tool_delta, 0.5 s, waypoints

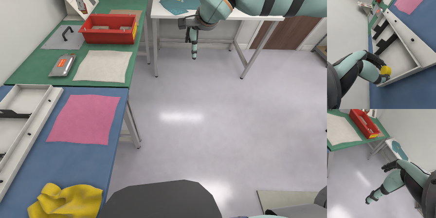R 98 283 457, 0 100 0, -10 0 99, 81, tips 13 -10 103, 18 89 104, 3 89 105. L -652 480 0, -15 99 -5, 28 0 -96, 20, tips 13 -23 104, 20 -55 106, 5 -55 105. Base. Camera 577, 1 82 57, 100 -1 0

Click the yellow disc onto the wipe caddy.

R500500500 L596456492501501504485t502482494i498510497m500507497 B500500500
